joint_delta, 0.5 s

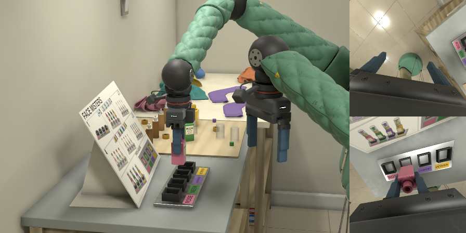R joints 123 4 -113 98 122 -69 83, 645 222 132, 0 0 -100, -4 -100 0, 36. L joints 110 97 -76 134 113 -116 76, 395 518 236, 0 0 -100, 57 -82 0, 110. Torso joints 492. Camera 370 1767 642, 18 -95 -26, -98 -18 -1

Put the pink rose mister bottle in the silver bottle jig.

R472423509416503491498465 L500499500501500500502500 T501
